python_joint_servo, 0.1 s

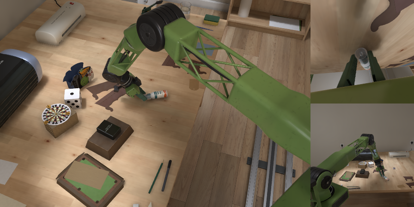R joints -3 79 68 -35 58 147, 967 -71 16, -27 -50 -82, 88 -47 0, 30. Torso joints 864. Camera 109 617 1146, 51 -45 -73, -65 -76 1
arm.servo_j([-0.052, 1.384, 1.188, -0.613, 1.009, 2.562])
arm.gripper.move(0.030)
torso.move(0.864)

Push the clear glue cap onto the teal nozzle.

arm.servo_j([-0.048, 1.382, 1.197, -0.618, 1.002, 2.565])
arm.gripper.move(0.000)
